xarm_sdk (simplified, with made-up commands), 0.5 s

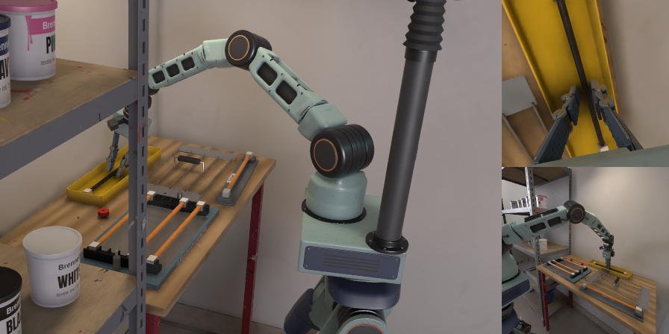R 659 -356 19, 31 -6 -95, 93 -17 32, 22. Base. Camera 124 1335 795, 7 -92 -39, -99 -11 7
arm.set_servo_cartesian([658.8, -355.6, 18.8, 161.4, -0.1, 79.5])
arm.set_gripper_position(134)
base.move(0.0, 0.0, 0.0)

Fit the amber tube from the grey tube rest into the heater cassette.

arm.set_servo_cartesian([573.6, -372.1, 68.0, 161.7, -2.8, 81.2])
arm.set_gripper_position(207)
